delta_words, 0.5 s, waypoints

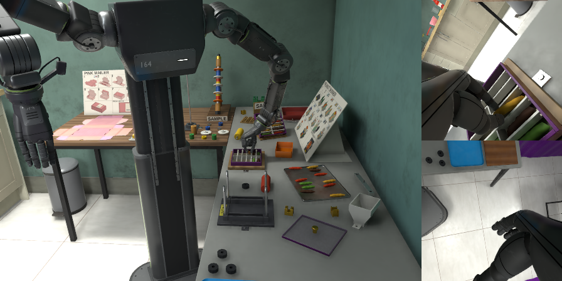R -377 270 711, -37 71 60, 37 71 -60, 81, tips 13 -10 103, 18 89 104, 3 90 105, -11 90 102, -24 88 86. L 138 671 1510, -3 98 -22, 99 0 -14, 2, tips 13 -28 104, 13 -48 105, 6 -37 58, -9 -34 52, -18 -34 47. Base. Camera 716, -2 37 93, 100 6 0

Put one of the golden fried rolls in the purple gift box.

R right 0 L right 0 open 4t500502500i500497500m500500500r500500500l500500500 B500500500
